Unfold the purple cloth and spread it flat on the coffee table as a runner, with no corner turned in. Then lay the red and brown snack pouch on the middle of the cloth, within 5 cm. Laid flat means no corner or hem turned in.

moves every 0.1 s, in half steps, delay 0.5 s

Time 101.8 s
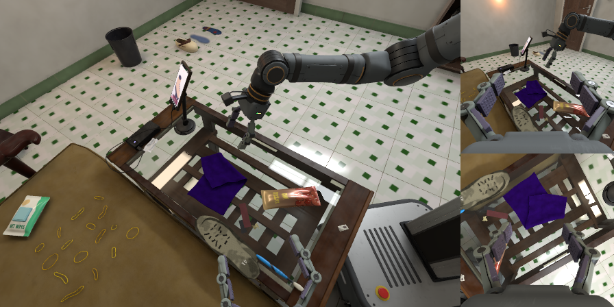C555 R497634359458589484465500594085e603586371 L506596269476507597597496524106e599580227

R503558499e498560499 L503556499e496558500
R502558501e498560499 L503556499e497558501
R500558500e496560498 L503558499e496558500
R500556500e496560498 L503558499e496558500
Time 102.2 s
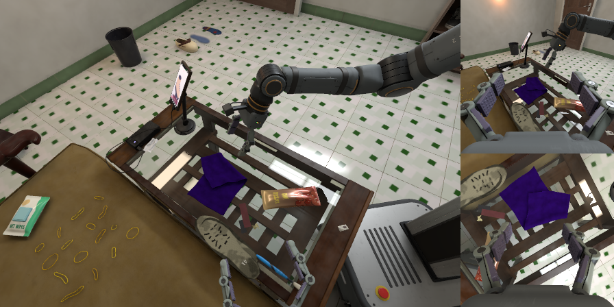C555 R497643359458589484465500594085e602595371 L506606269476507597597496524106e599589227

R501556498e496560498 L503558499e496558500
R503554499e498560499 L503556499e497558501
R503550499e497558501 L503550499e497558501
R503540499e497554501 L502540501e498554499
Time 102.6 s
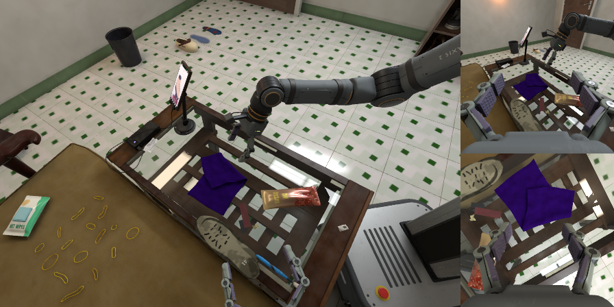C555 R497652359458589484465500594085e602604371 L506614269476507597597496524106e599598227

R500528500e497540501 L502528501e497540501
R500516500 L502516501
hold
R503502499 L503502499
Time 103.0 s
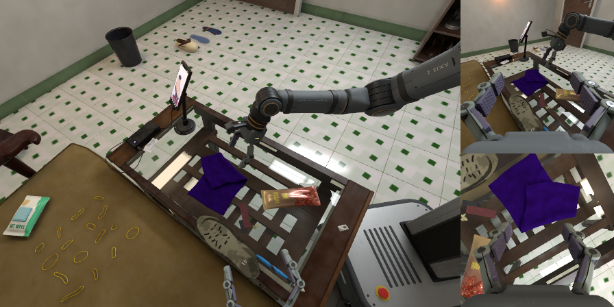C555 R497661359458589484465500594085e602613371 L506623269476507597597496524106e599607227

hold
hold
hold
R480508492499498502483
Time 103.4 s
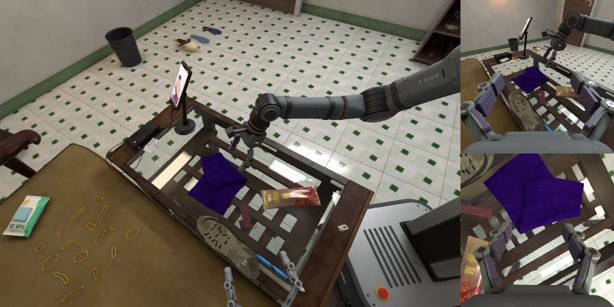C555 R497666359458589484465500594085e602620372 L506628269476507597597496524106e599615227

R456516484499498502460
R426528473499498502460
R409534467500498500460
R405538462502496501460
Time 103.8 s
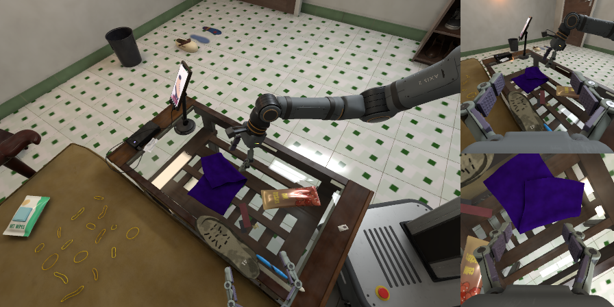C555 R497666359458589484465500594085e602620372 L506628269476507597597496524106e599615227

R411540463502496501460
R434544471
R456546480
R479536489
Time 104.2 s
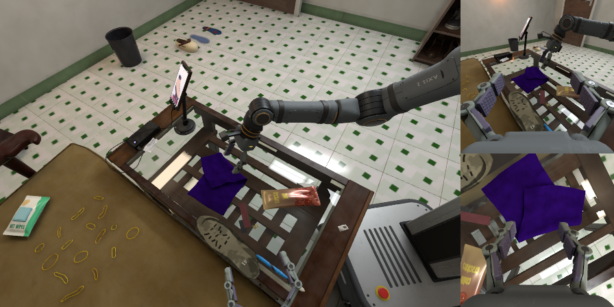C555 R490669357458589483464501593066e598620368 L506628269476507597597496524106e599615227

hold
hold
hold
hold
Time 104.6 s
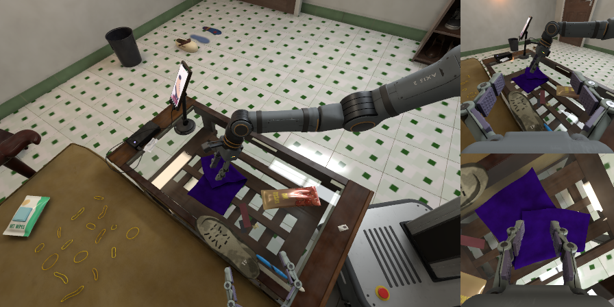C555 R477676352458589482462501592044e582612358 L506628269476507597597496524106e599615227

hold
hold
hold
hold
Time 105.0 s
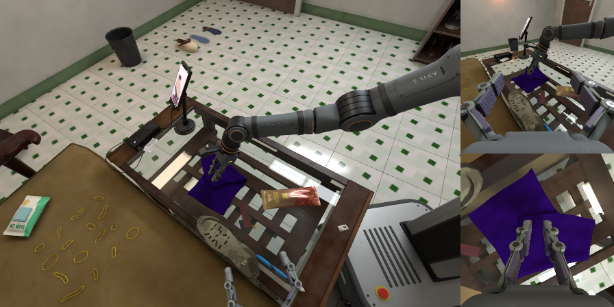C555 R475680351458589483462500592020e578609355 L506628269476507597597496524106e599615227

hold
hold
R502496501
hold
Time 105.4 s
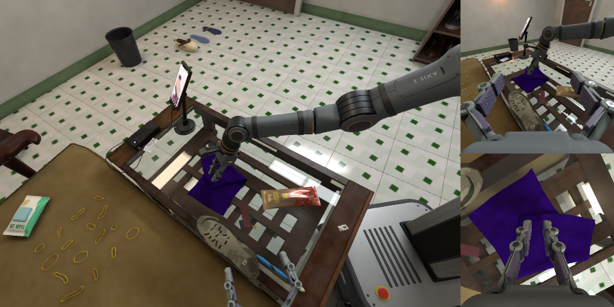C555 R475680351458589483462500592020e578609355 L506628269476507597597496524106e599615227

hold
R502500501
R502504501
R503506499
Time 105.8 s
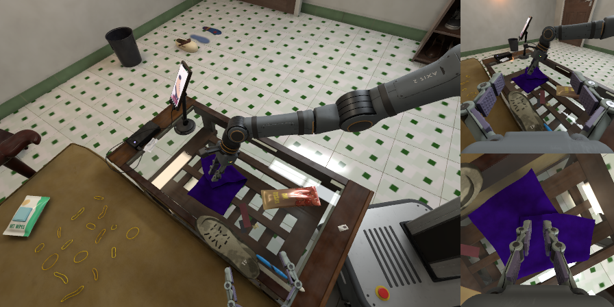C555 R475680351458589483462500593020e578609355 L506628269476507597597496524106e599615227

R503508499
R503508499
R503510499
R503510499
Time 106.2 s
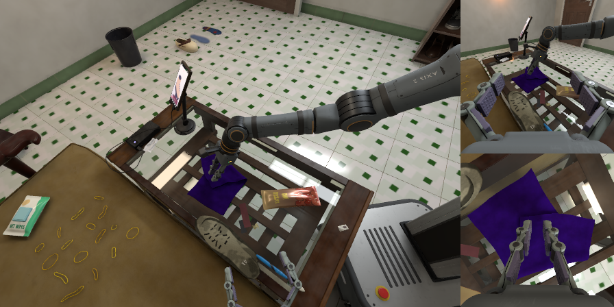C555 R475680351458589483462500593020e578609355 L506628269476507597597496524106e599615227

R503510499
R503510499
R503510499
R504510500
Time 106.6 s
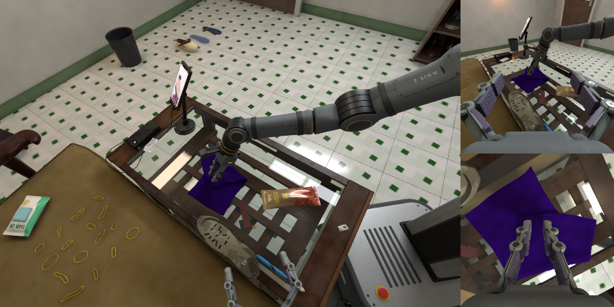C555 R475682351458589483462500593020e577608355 L506628269476507597597496524106e599615227

R503510499
R504510500
R503510499
R504510500
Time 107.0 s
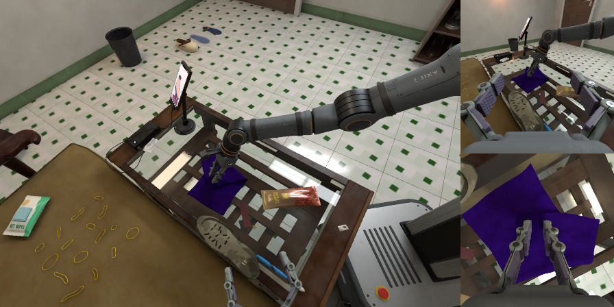C555 R475684351458589483462500592020e576607354 L506628269476507597597496524106e599615227

R503510499
R504496500
hold
hold
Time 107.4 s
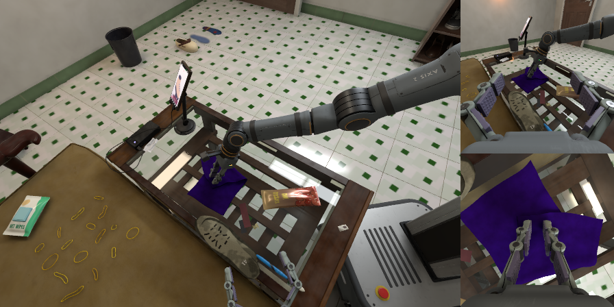C555 R475686351458589483462500593020e575606354 L506628269476507597597496524106e599615227

hold
hold
hold
R504498500500502500490
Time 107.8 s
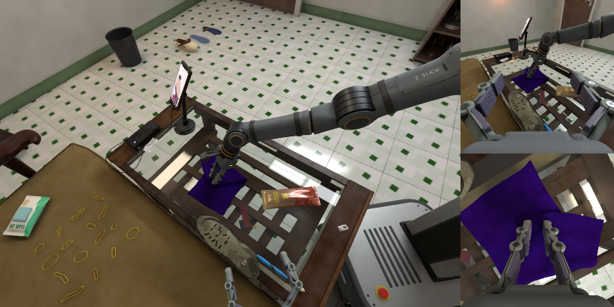C555 R475686351458589483462500592020e574604353 L506628269476507597597496524106e599615227

R506498501500504500490
R506498501500506500490
hold
R504498500500502500494
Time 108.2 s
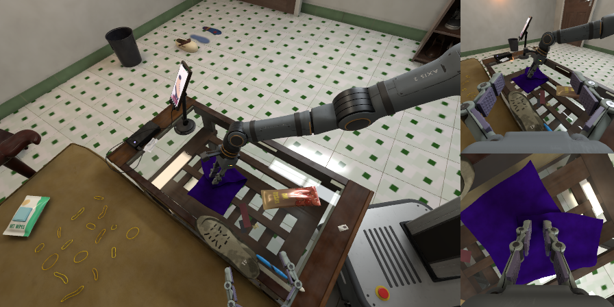C555 R475686351458589483462500593020e575606353 L506628269476507597597496524106e599615227

R503498499500500500495
hold
hold
hold
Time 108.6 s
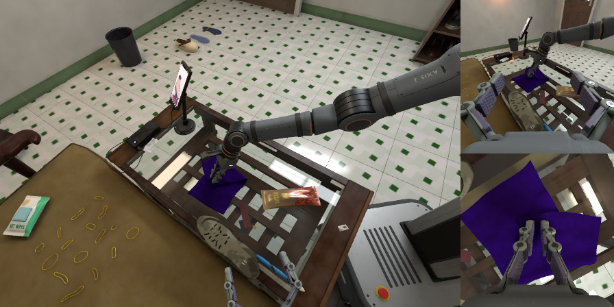C555 R475686351457589484464500593010e575606354 L506628269476507597597496524106e599615227

hold
R503496499500500500490
hold
R503488499
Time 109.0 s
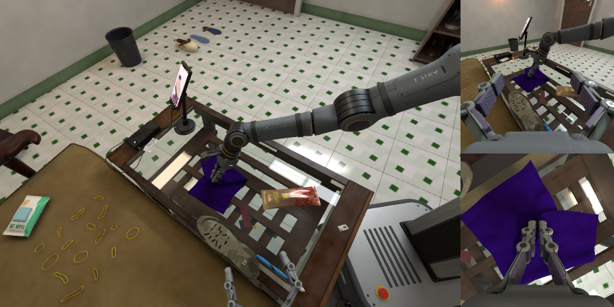C555 R475686351457589484464500593003e576607354 L506628269476507597597496524106e599615227

R504478502
R508460506
R515448510
R515456510
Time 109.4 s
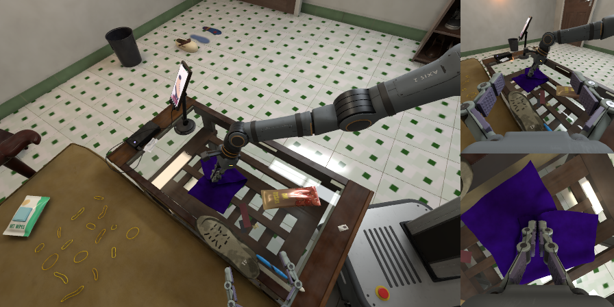C555 R475686351457589484464500593003e576607353 L506628269476507597597496524106e599615227

hold
R505486503
hold
hold
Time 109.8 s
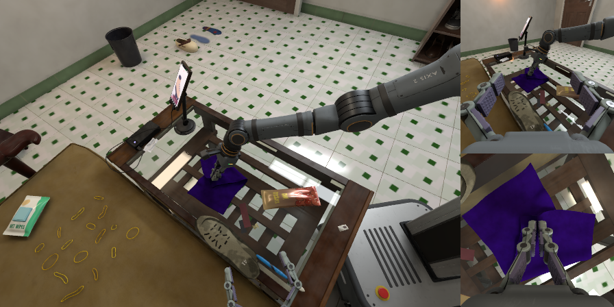C555 R475683352457589484464500593003e577608354 L506629269476507597597496524106e599615227

hold
R516484513500514500500
R532470525499528502500
R548460538499542502500
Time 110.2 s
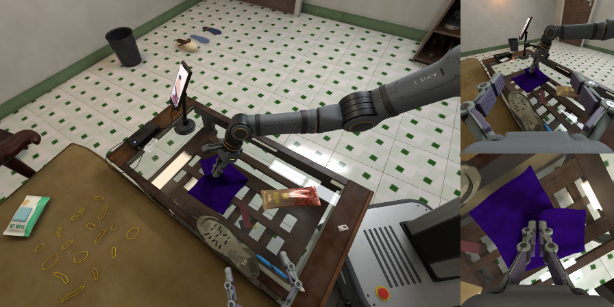C555 R477678353458589484464500593003e581611356 L506628269476507597597496524106e599615227

R557460543499548502500
R559466546500550500500
R559476548500552500500
R560488549500552500500
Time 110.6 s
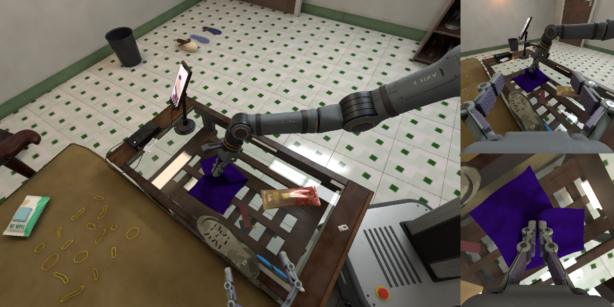C555 R477677353457589485467500594003e581612357 L506629269476507597597496524106e599615227

R561496552500552500500
R563506553500552500500
R564512555500552500500
R564522555502552501500
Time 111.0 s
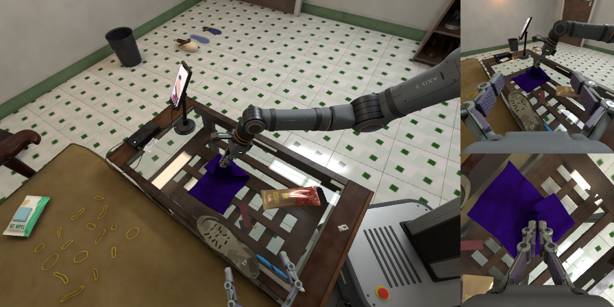C555 R486672360454589495490500600003e592619362 L506628269476507597597496524106e599615227

R565528553502552501500
R565536553502550501500
R565540553502550501500
R563542553500548500500
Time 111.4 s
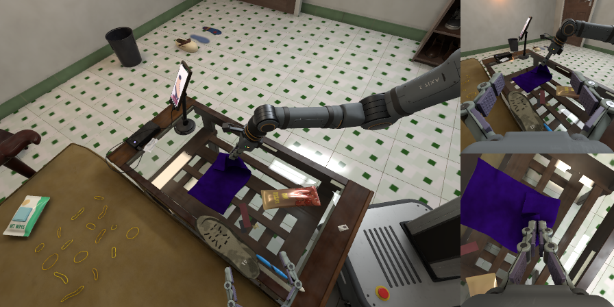C555 R495671367454589508517500599002e601622366 L506628269476507597597496524106e599615227

R557540547500546500529
R541528534500534500500
R526516520
hold
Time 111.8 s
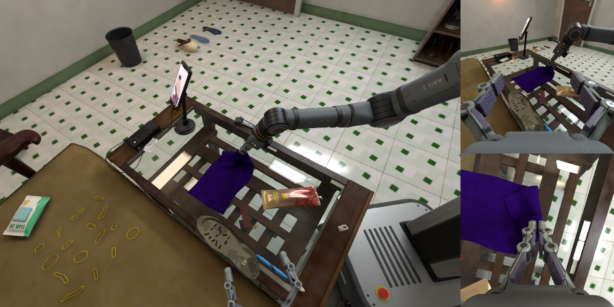C555 R504676376457588520543500590002e609624369 L506628269476507597597496524106e599615227

hold
hold
R501494498
R496478494
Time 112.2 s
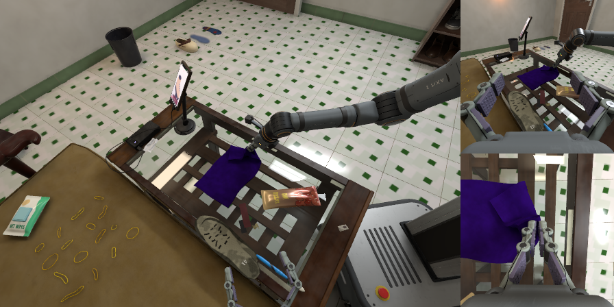C555 R512682382463588529562501579006e614625371 L506628269476507597597496524106e599615227

R488460487
R473446473
R460444459
R453452451
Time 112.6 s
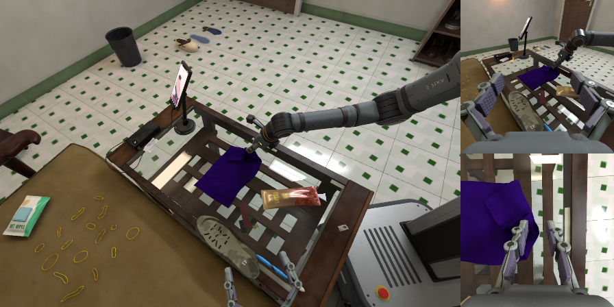C555 R513683383463588530563500577031e615625372 L506628269476507597597496524106e599615227

R457464453
R470478467
hold
hold
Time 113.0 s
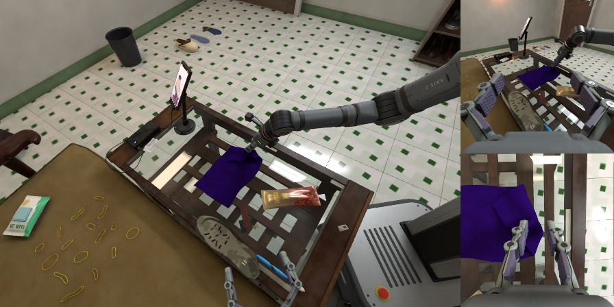C555 R511677381463588529563501577031e614624371 L506628269476507597597496524106e599615227

hold
hold
hold
hold
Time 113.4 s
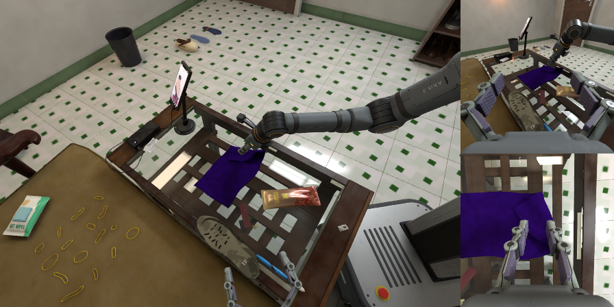C555 R504672375464588530563500577031e607625365 L506628269476507597597496524106e599615227

hold
hold
hold
R488510471500500500497
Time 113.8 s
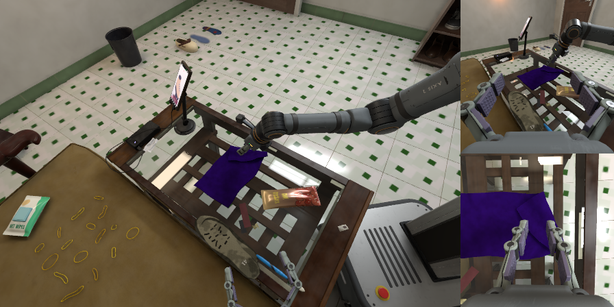C555 R504672374464588530563500577031e606625364 L506628269476507597597496524106e599615227

R475522444501500498495
R464536421499500497500
R465544419
R474552437
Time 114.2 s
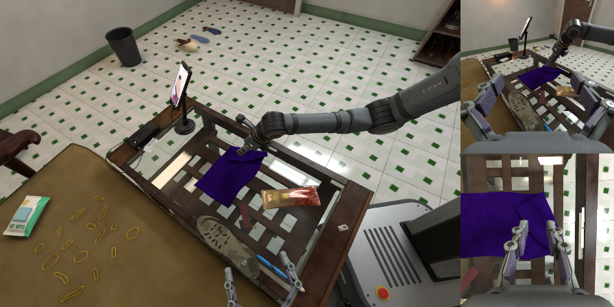C555 R504672374463588530563500577031e606625364 L506628269476507597597496524106e599615227

R485556463
R497544492
R505528516499502502500
R510510541499508502500
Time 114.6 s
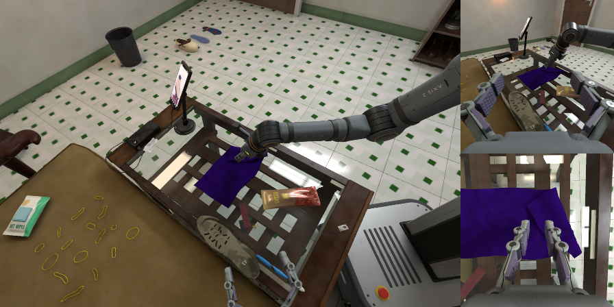C555 R500676367465589530564500577026e603625358 L506628269476507597597496524106e599615227

R516504560500514500500
R518500574500520500500
R521498582500522500500
R521498587500522500500
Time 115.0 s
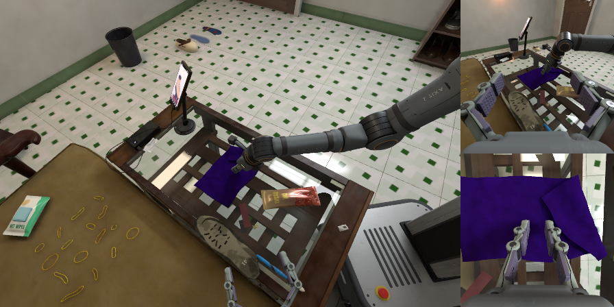C555 R497684361465589529564499577026e598624350 L506628269476507597597496524106e599615227

R522498585500522500500
R522496585500522500500
R522494585500522500500
R520488584500518500500
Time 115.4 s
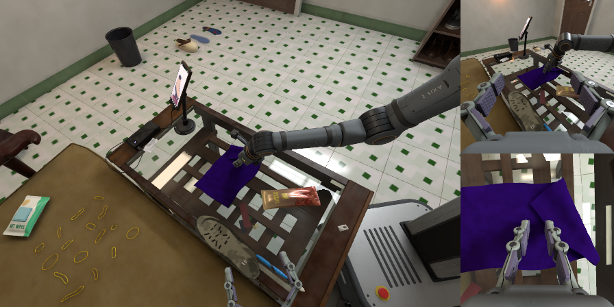C555 R499685370467589532569500573026e599624354 L506628269476507597597496524106e599615227

R519480582500512500500
R516460565
R512446547
R507450526
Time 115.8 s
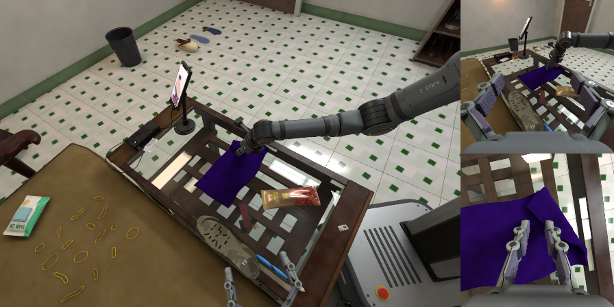C555 R503685383471589535577500564026e600623361 L506628269476507597597496524106e599615227

hold
hold
hold
R503496499
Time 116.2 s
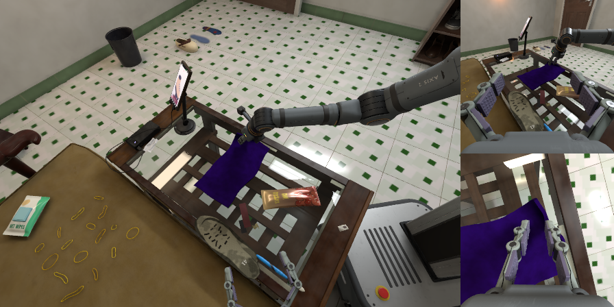C555 R505682394473589537581500559026e601621369 L506628269476507597597496524106e599615227

hold
hold
R515496476500490500507
R529492452500480500518
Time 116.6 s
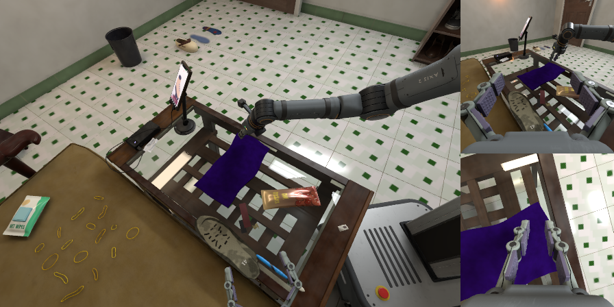C555 R506677397473589537581500559026e602620373 L506628269476507597597496524106e599615227

R547490421500466500500
R559486398500456500527
R566486383499450497500
R569486378499446497516
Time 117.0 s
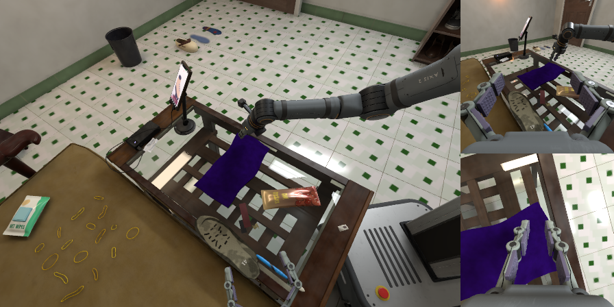C555 R506677397473589537581500559026e602620373 L506628269476507597597496524106e599615227

R572486377499446497500
R573488376499446497518
R573486376499446497500
R571486375499446497518
